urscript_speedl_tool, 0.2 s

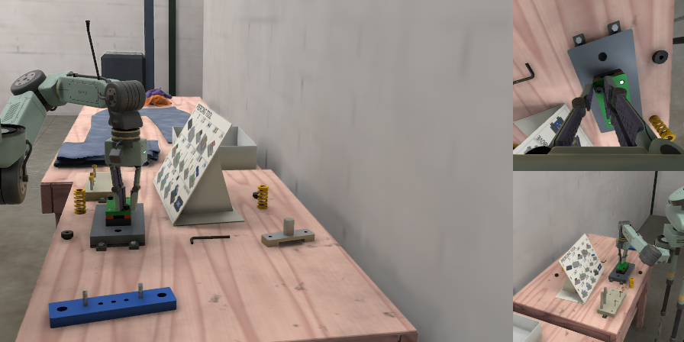R -286 414 1271, 0 100 0, -100 0 9, 18. Base. Camera 497, 1 25 97, 100 -4 0

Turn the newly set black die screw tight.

speedl(in_tool([0.000, 0.000, 0.000, -0.01, 0.00, -1.81]), a=5)
rq_move(237)
set_base([0.000, 0.000, 0.00])
